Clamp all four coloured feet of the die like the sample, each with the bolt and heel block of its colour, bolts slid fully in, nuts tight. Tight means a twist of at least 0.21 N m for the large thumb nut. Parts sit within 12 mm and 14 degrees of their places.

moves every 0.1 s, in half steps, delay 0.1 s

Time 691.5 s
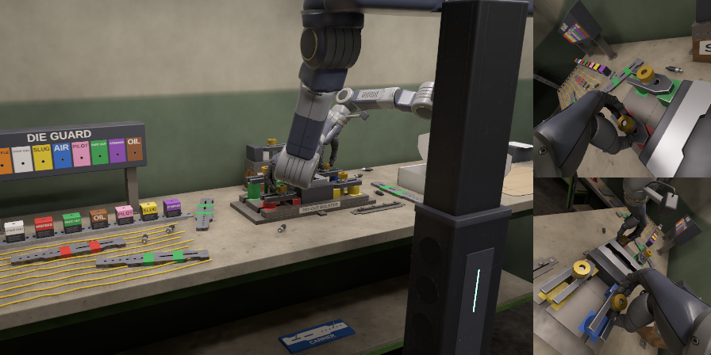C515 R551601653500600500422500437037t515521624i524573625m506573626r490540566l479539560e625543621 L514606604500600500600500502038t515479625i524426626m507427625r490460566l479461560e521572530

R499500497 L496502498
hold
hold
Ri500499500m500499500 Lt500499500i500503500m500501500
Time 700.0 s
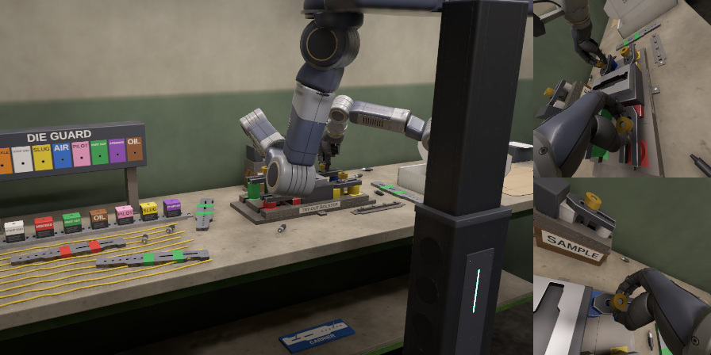C515 R551602653499600499497501600022t513527624i524565626m506563625r490541557l479541552e625564600 L514607604500600500432500427023t516474624i524435625m506435625r490459556l478459551e513573515

R498498499499604497500r500502499l500501499 L498498499500610500500
R498498499499606497500 L498498499498610499500
R496498498498606499500 L500498500497610501500
R496496498500602500500 L499498502499608502500
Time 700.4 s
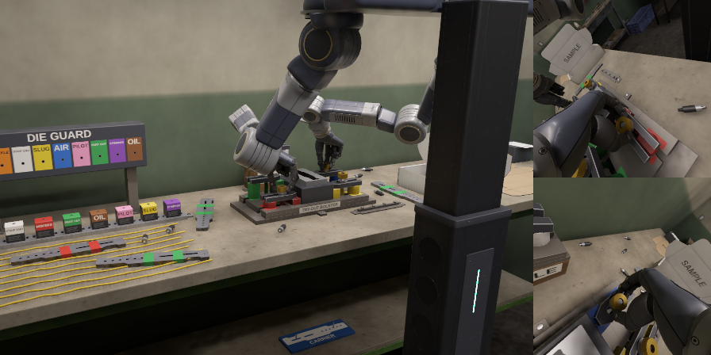C515 R551602654499600500561500579022t513527624i524565626m506563625r490543556l478542551e605557604 L513607604500600501401500489023t516473624i524435625m506435625r490457556l478458551e496561533

R497496496498568499500 L499496502500574500500
R498496495498528499500 L500496500498530499500
hold
hold
